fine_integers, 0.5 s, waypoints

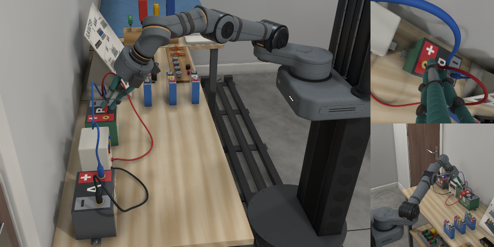R 761 127 152, 52 -22 -83, 79 -26 56, 19. Base. Camera 670 1262 777, -11 -84 -53, -99 13 1
76146,12748,15208,21172,15152,4150,1864,0,0,0

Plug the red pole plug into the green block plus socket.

76253,12554,13999,21171,15152,4149,0,-2,47,1
